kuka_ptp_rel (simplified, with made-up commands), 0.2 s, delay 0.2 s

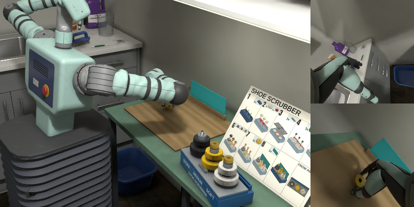R joints 74 37 -75 96 63 -92 114, 553 -62 25, 0 0 -100, 100 -9 0, 27, tips 12 11 104, 13 67 106, 5 36 62. L joints 112 121 -78 126 119 -110 103, 380 452 342, 0 0 -100, -76 -64 0, 81, tips 13 10 103, 18 -89 104, 3 -90 105. Torso joints 219. Base. Camera -543 -1285 862, 57 69 -45, 78 -63 2

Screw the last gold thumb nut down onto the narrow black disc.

R: GRIP(17.5)
R: SET_thumb({thumb_x -0.5, thumb_y 1.9, thumb_z 0.1})
R: SET_index({index_x 0.0, index_y -4.2, index_z 0.1})
